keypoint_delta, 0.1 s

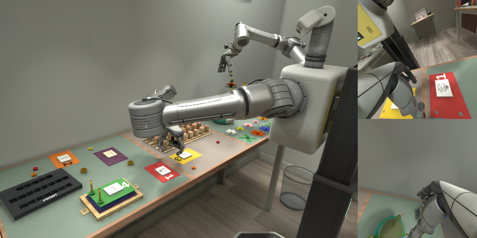R 290 252 1465, 0 100 0, -31 0 95, 104, tips 9 -10 133, 25 112 135, 7 113 135, -11 113 131. L -13 510 916, -7 99 -15, -92 0 39, 34, tips 14 -16 125, 16 -86 126, 7 -47 80, -11 -43 71. Base. Camera 569, 2 36 93, 100 -5 0

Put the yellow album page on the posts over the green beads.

R500500500500500500500500500 L529505525505501511490500500t500500500i500500501m500500500r500500500 B500500500
